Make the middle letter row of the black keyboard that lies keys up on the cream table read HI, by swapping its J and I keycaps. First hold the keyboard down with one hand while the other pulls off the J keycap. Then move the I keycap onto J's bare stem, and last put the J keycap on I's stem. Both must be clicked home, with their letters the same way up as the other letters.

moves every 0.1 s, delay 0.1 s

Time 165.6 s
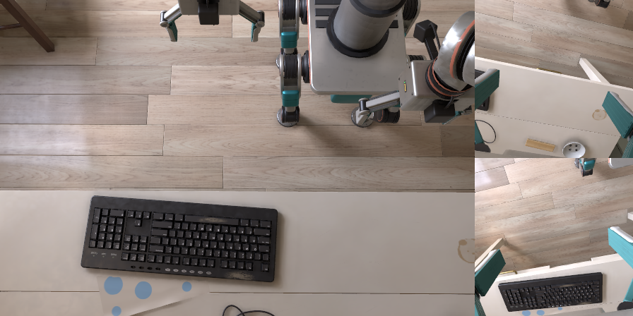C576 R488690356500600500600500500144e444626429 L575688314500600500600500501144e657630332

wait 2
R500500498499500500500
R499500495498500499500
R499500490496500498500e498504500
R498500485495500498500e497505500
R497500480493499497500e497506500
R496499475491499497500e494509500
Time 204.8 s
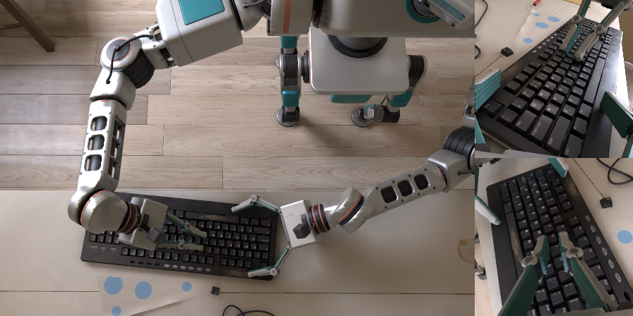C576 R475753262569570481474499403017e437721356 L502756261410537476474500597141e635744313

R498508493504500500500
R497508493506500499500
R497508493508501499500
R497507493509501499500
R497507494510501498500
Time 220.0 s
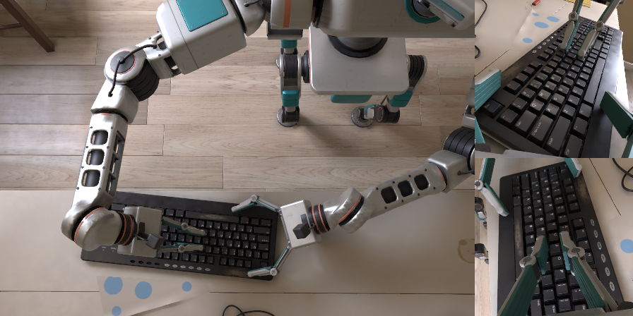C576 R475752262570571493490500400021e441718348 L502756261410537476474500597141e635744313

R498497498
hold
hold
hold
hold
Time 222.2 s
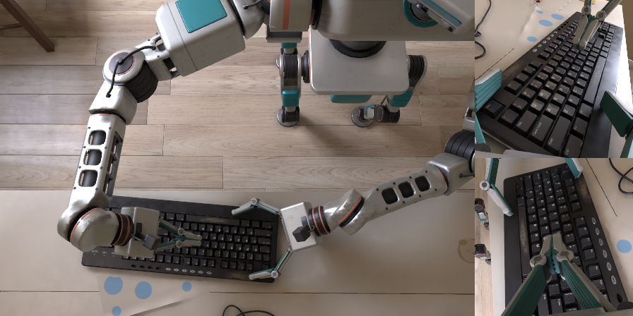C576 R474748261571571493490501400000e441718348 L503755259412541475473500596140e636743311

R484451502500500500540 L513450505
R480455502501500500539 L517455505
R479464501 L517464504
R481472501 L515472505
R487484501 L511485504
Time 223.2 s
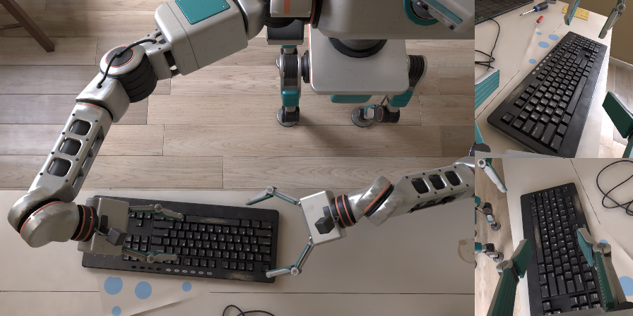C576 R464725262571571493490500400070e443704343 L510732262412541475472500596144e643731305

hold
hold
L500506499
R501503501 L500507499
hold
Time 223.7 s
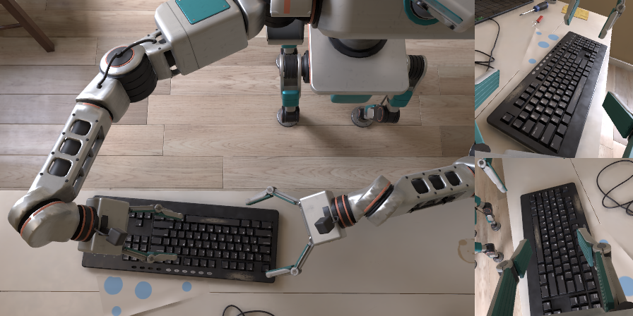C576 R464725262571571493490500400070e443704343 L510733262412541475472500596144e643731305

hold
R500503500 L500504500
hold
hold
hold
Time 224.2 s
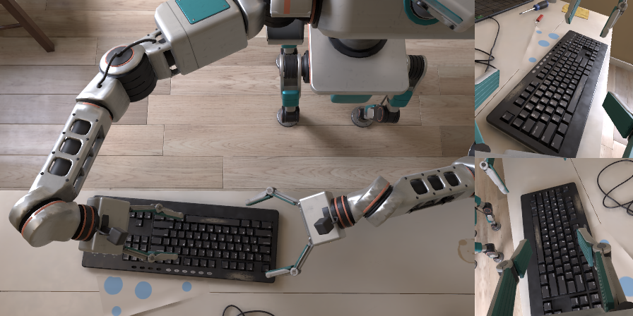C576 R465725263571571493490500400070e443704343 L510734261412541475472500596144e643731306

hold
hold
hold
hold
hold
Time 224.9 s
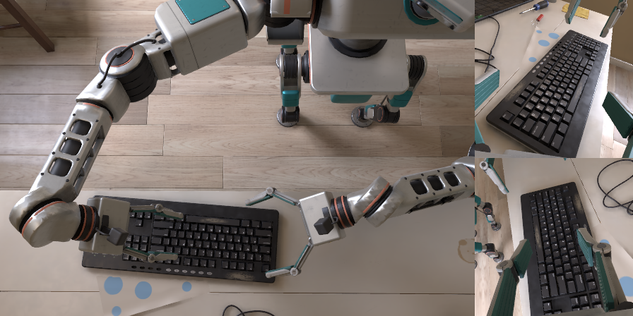C576 R465725262571571493490501400070e443704343 L510734261412541475472500596144e643732306

L500501500
done
